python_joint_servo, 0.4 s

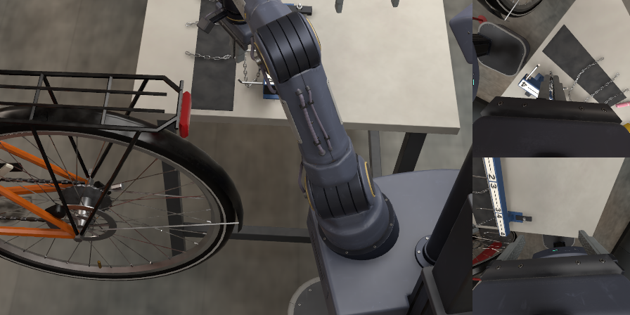R joints -37 40 12 61 -21 95 49, 440 66 254, 0 0 -100, 0 -100 0, 110. L joints -5 15 -17 93 -17 70 109, 439 337 139, -1 0 -100, 91 42 -1, 6. Torso joints 461. Camera -696 539 1418, 56 -10 -82, -16 -99 1
right.servo_j([-0.647, 0.695, 0.216, 1.064, -0.372, 1.659, 0.849])
right.gripper.move(0.110)
left.servo_j([-0.086, 0.262, -0.292, 1.618, -0.290, 1.222, 1.910])
left.gripper.move(0.006)
torso.move(0.461)

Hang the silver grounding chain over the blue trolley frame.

right.servo_j([-0.648, 0.694, 0.216, 1.065, -0.372, 1.659, 0.850])
left.servo_j([-0.114, 0.222, -0.297, 1.660, -0.300, 1.227, 1.992])
left.gripper.move(0.000)
